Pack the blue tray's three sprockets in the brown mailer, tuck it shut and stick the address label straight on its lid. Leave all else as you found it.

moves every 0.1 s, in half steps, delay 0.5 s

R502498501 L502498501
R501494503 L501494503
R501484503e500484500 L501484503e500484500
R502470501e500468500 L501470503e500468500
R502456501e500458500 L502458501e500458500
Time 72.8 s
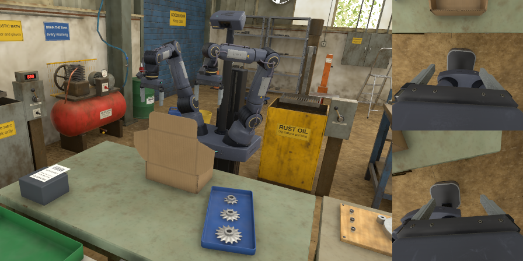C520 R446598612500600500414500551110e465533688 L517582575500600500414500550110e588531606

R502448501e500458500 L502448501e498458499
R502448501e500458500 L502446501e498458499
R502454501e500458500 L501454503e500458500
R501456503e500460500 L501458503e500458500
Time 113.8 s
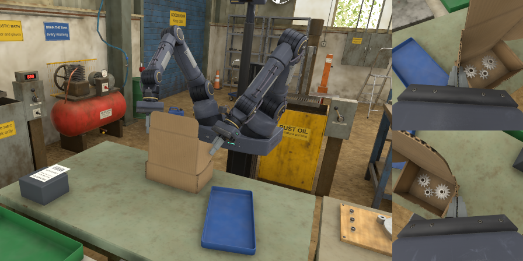C520 R456607526501592461401497490002e472512615 L517613498445573460444503583002e592509545

R520510510485532501500 L491510518489470513500
R521514512480528503500 L493514519484474513500
R520520516476520506500 L497518518479480516500
R520524520474512507500 L502520518475488516500
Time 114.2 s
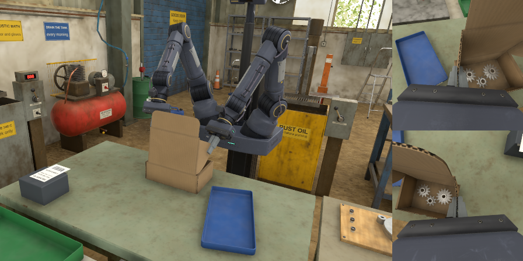C520 R460608527489589456402497518002e481508614 L515614502455569443423503564002e579507553

R519528524472504511500 L504524517471496515500
R514530525472500513500 L507524515471500515500
R511526521476498512500e571542431 L506522513474502512500
R506520517483498511520e547540443 L505518510480502507500
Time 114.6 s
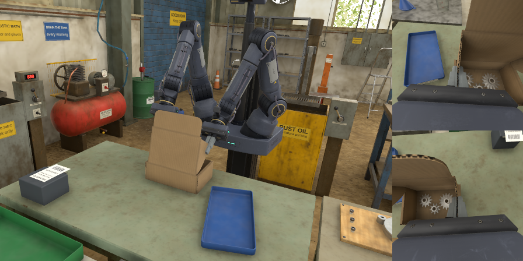C520 R464610529477583449409500541002e495505611 L513616506465559428410500544002e565510555

R505512510492498505500 L504510506488502504500
hold
L501500503
hold
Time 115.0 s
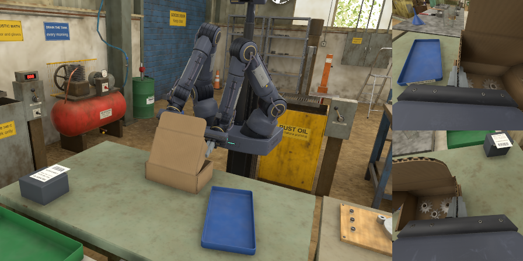C520 R467615533467566433411502545002e517508599 L514621509462537415408498540002e546522554

hold
hold
hold
R510482523
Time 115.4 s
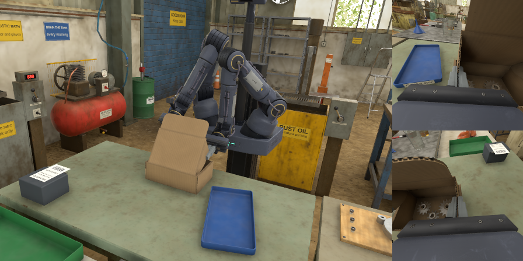C520 R468617535465558426410501544010e524514591 L515624510460527412409499541002e538530555

R521464540501498503540
R526454540509488505540
R526450532514480509540
R525448524517474511537
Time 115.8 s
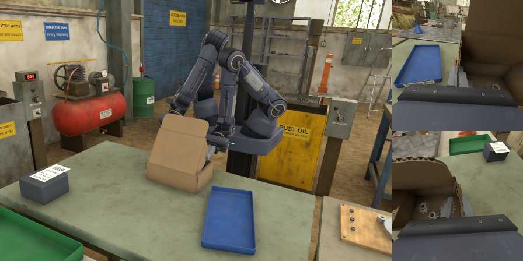C520 R468617535465559427410501544022e523514592 L515624510460527412409499541002e538530555

R523450517519472512500
R522448515518470513500
R522452515518470513500
R521454512521470512500
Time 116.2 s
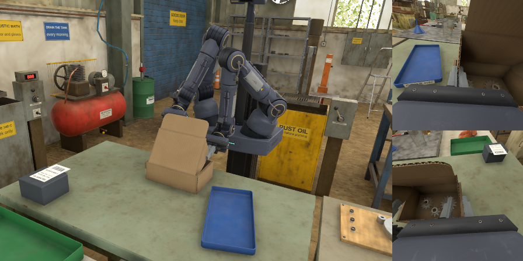C520 R471611541467560427409499540029e523507603 L515624510460527412409499541002e538530555

R519454507521470512500
R518456498518472513500
R519460490518472513500
R520466482520472514500
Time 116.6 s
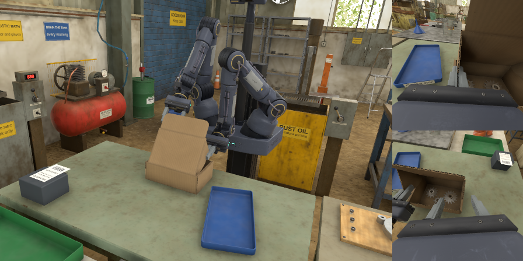C520 R476600545476567430403486519066e514499629 L515624510460527412409499541002e538530555

R521466474520470514500
R521470467521470512500
R520472465519470512500
R519472462519468512500
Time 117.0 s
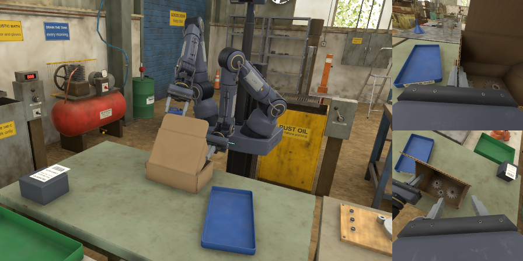C520 R480590546484575436403475495066e495500647 L515624510460527412409499541002e538530555

R518472464518468513500
R516472463518470513500
R515474465518472513500
R512482462518470513500
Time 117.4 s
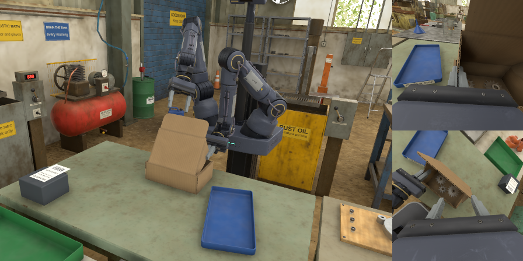C520 R484583541489583445410469470066e495500643 L515624510460527412409499541002e538530555

R509496459519470512500
R504516455519472512500
R500532451518472513500
R497542452518472513500
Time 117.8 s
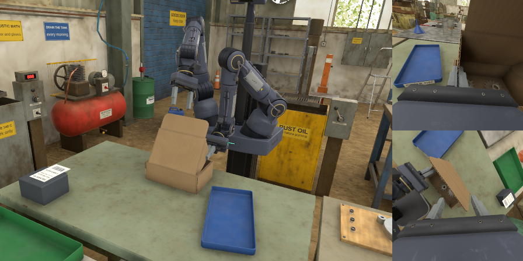C520 R488578533493589456423467445066e498499633 L515624510460527412409499541002e538530555

R499548459517474511500
R506546490513482505500
R514540520510492502500e509506486
R517540534510498497500e508502495
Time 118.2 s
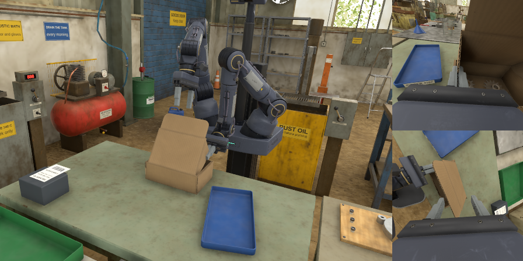C520 R490577523493595468441470425066e502501618 L515624510460527412409499541002e538530555

R516548532514500492500
R512558524516500491500
R508562514516500491500
R500562500515500493500
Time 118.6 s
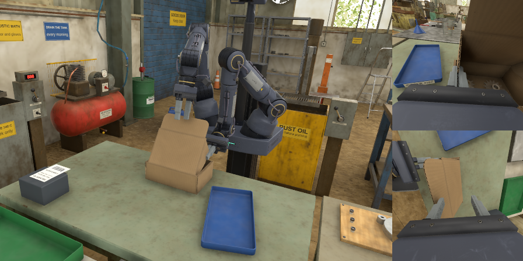C520 R490587516491597479457477412066e503507603 L515624510460527412409499541002e538530555

R495554490513502494500
R493544485508502497500
R493532485505500498500
R497516490
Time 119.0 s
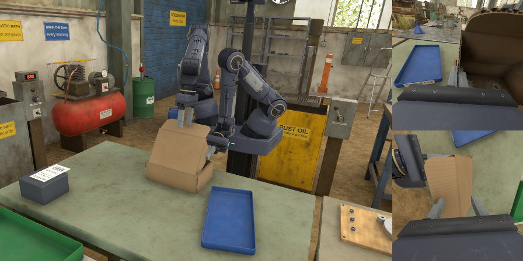C520 R492597521495599489458488410066e504508600 L515624510460526412409499541002e537531555

R499506497
hold
R500502500497502501476
hold
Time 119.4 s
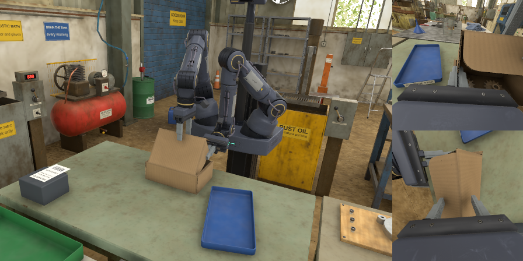C520 R492608520500600499457499410066e502514591 L515624510460527412409499541002e538530555

hold
hold
hold
hold
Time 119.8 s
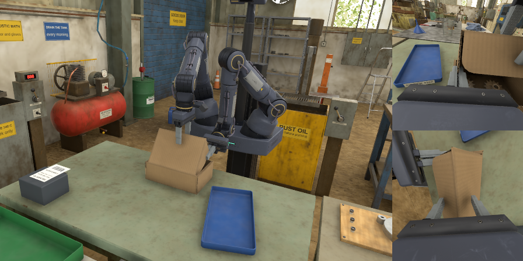C520 R491610519501600501458501409066e501516588 L515624510460527412409499541002e538530555

hold
hold
hold
hold
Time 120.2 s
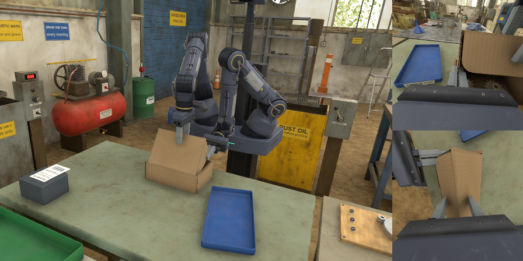C520 R491610519500600500457500410045e501516588 L515624510460527412409499541002e538530555

L502498501500500500510
hold
hold
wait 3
L502498505
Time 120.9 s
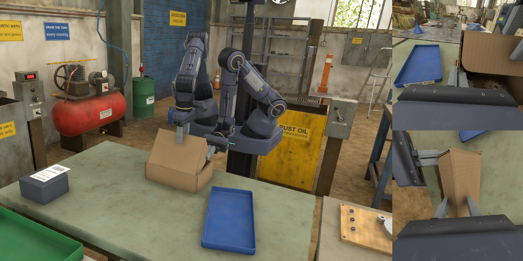C520 R491610519500600500457500410044e501516589 L515624510460527412409499541002e538530555

L506498513
L512496524
L520496538
L533496536501502498500
L550494521503508497500
R504502506495500502500 L554492499505516493500
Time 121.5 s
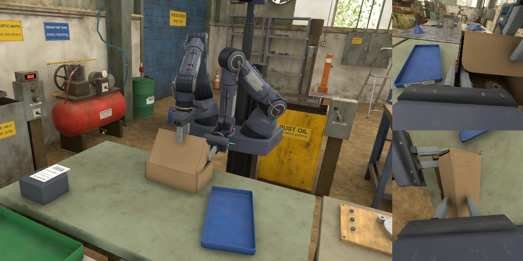C520 R491610519500600500457500410044e501516589 L515624510460527412409499541012e538530555

R506510511487500506500 L550490481504522489500
R511518517479500511500 L538488474506528485500
R511526521471500515500 L522484476508532484500
R513532522466500515500 L513480477508532484500
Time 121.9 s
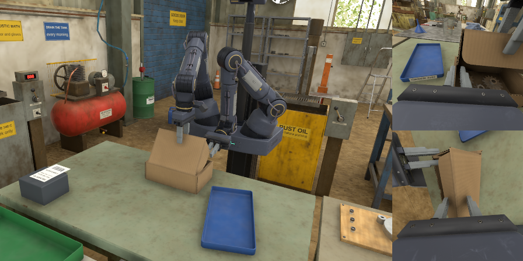C520 R491610519500600500457500410044e501516589 L519623517460528413409500542012e537530557

R511532521466500515500 L510480480508532484500
R510534519466500517500 L508480479509534482500
R509536516466500517500 L509482482506532483500
R508534514469500514500 L509484486505526487500
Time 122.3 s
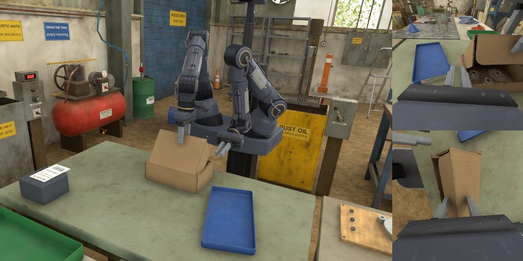C520 R492612521496599491457490410043e503513593 L529621514449534421417504556012e546525551

R505528510476500512500 L505488491504518491500
R503518508484500509500 L502492494502510494500
hold
hold
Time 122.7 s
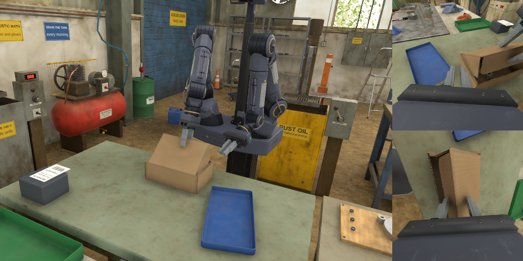C520 R494619525484593466460463416043e512508599 L531617509437546438434509574012e569512548

hold
hold
R499500502500500500523
hold
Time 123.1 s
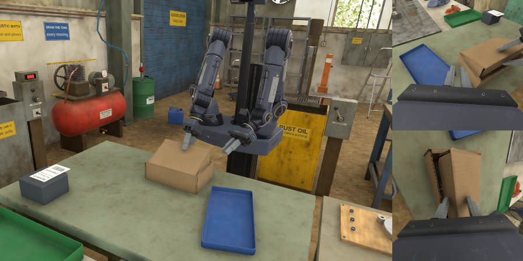C520 R495625527476583449464444425043e528512597 L533615506432553448446512583012e582507550

hold
hold
hold
hold
hold
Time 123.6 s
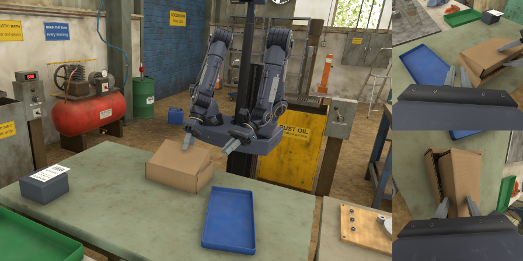C520 R495625527476582449465443426043e529512597 L533615506432553449446512583012e582507550

R503500508506500496500
R506500513514500492500
R507504520523500490500
R510510523528498487500
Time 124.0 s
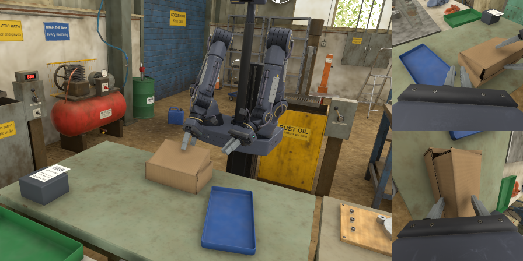C520 R495626527476583449465444425066e529512596 L533615506432553449446512583012e582507550

R509520521524500488500
R508534518521500491500e467514475
R506540513514500492500e484520468
R503536508508500495500e490518470
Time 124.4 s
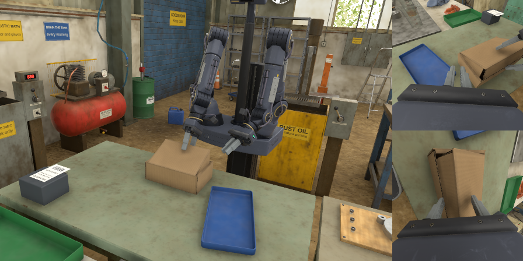C520 R496626529479587455463450422066e524511597 L533615506432553449446512583012e582507550

R500524504e491514477
R500518504503500499500e493512485
hold
hold
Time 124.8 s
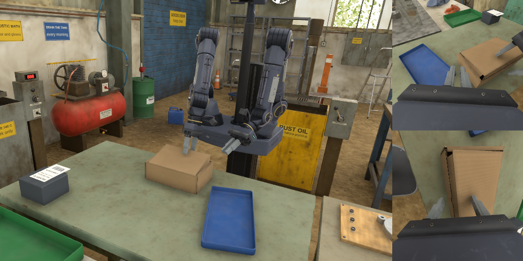C520 R498631532486594470460467415067e514511595 L533615506432553449446512583012e582507550

hold
R499484502497500501500 L489498500502510494488
R493466502492500503464 L475498497505518491500
R470450499485500507500 L466496493507526488500
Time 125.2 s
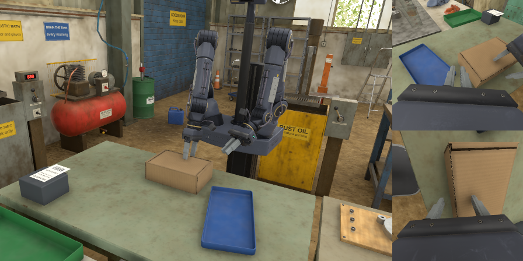C520 R498636532488595473459470414067e512514590 L533615506432553449446512583012e582507550

R442448499479500511500 L459496491508530484500
R417460498476500512500 L459496491506530483500
R404472500476500512500 L460496491506530485500e514508480
R401478501479500511500 L461496489506530485500e494508483
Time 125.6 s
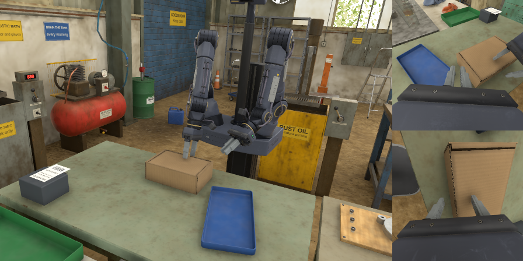C520 R498634532487595471459468414066e513513591 L531615506431555453450512586012e583507550

R403478502479500511500 L463496490506530485500e469508492
R399478500477500510500 L462496494508530484500
R394480498476500512500 L462498494509532482500
R391482493476502512500 L460498491507532481500
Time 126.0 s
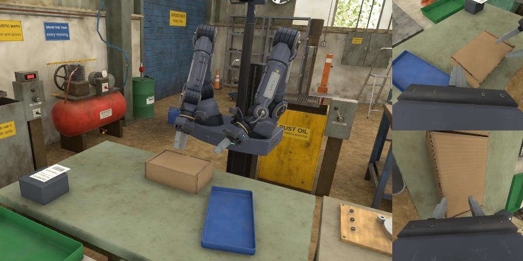C520 R484625532480588457463452420045e511509599 L522614504430565471471511595000e589507549

R392486486477502510500 L461498489509534482500
R394490481477500510500 L467498492508530484500
R395496477477500510500 L474498494505524487500
R399500472479500511500 L484498498503516493500
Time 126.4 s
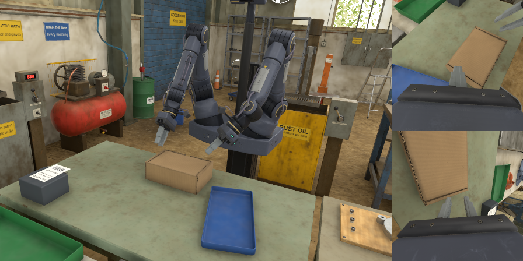C520 R462620531474578443467437429031e500508601 L514614501433574490494508599000e584509547

R397504467479500509500 L492498499
R397506463479500509500
R401508462481500510500
R402510460481500510500 L504498501500500500500
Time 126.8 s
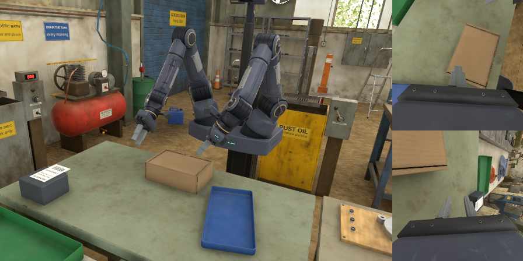C520 R438618527468565431472424442031e485512600 L506613498443582509518502598000e570513545

R398512459481500510500
R402510460481500510500
R402508460479502509500
R417506464483502506500 L501498503
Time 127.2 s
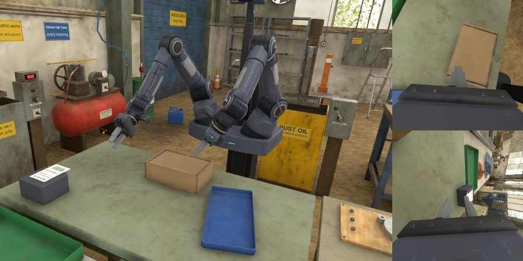C520 R416620520464551422478414454031e471522596 L504613498446583513523500597000e566516544

R441506475490500505500
R467500485492500503500
R490498494
hold
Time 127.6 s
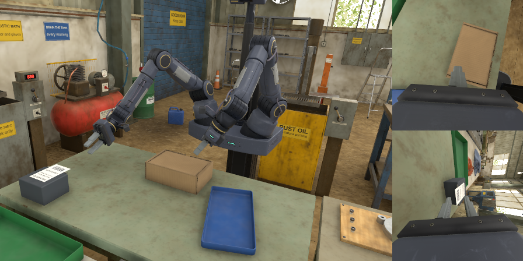C520 R393622511461537416484407466031e459538591 L504613498446583513523500597000e566515544

hold
hold
hold
hold
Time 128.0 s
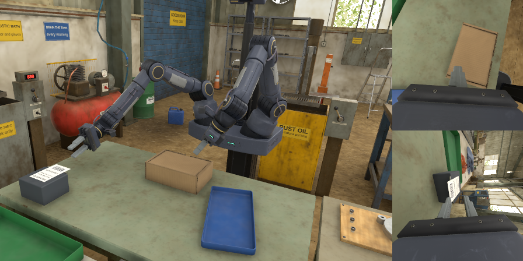C520 R382624506460529413487404474031e451550589 L504613498446583513523500597000e566515544

R504496500
hold
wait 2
R498508495497500503500
R495520485492500505500
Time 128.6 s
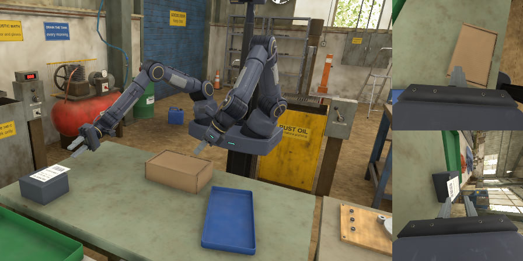C520 R382624506459529413487404474031e451551589 L504613498446583513523500597000e566515544

R491534473487500506500
R486538463485500507500
R483532459489500506500
R483516461494500504500
R489502472
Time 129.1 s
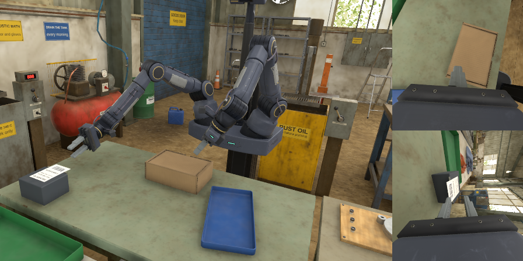C520 R382624505459528413488404475031e451552588 L504613498446583513523500597000e566515544

R494502483
hold
hold
hold
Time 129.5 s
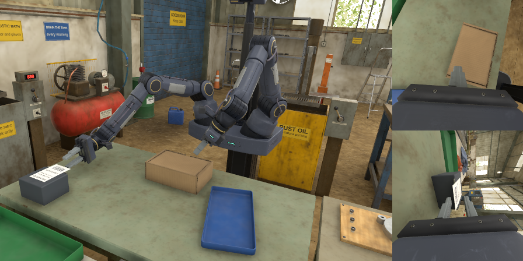C520 R378632497458519411492402483031e449567584 L504613498446583513523500597000e566515544

R502496501500500500469
hold
hold
hold
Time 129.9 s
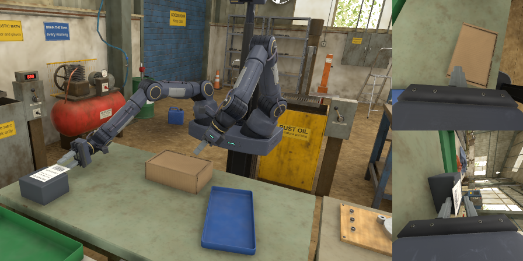C520 R376633493458518411493402484031e449573583 L504613498446583513523500597000e566515544

hold
hold
hold
hold
